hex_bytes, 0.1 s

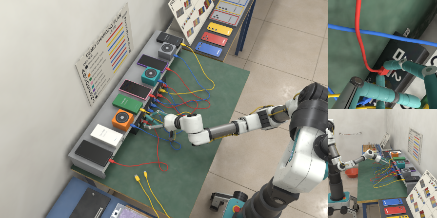R -103 1350 813, -75 56 35, -51 -83 23, 39, tips 0 53 154, 12 2 199, -11 2 199. Base. Camera 1385, -1 83 55, 100 1 0

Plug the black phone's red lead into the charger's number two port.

800800800800800800DD2800800800800800800800800800800800800
